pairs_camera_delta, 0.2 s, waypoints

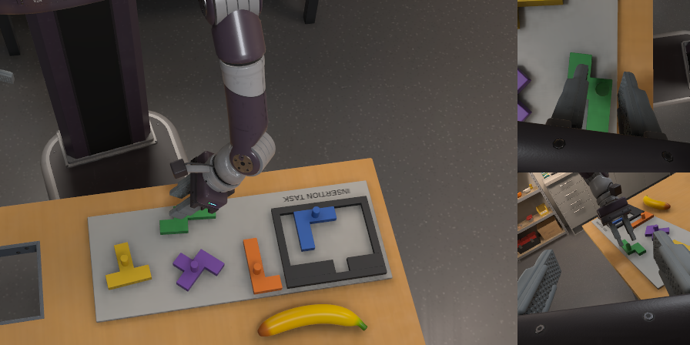R -437 -113 1357, 97 25 9, -21 92 -32, 94. L -148 56 1512, -61 40 68, -3 -87 49, 32. Camera 1414, 6 -49 -87

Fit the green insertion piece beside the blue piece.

R: position x=+0 y=+0 z=+0 rotation rx=-0.1 ry=+0.0 rz=+0.0 | L: position x=+0 y=+5 z=+11 rotation rx=-0.1 ry=+0.0 rz=-0.1
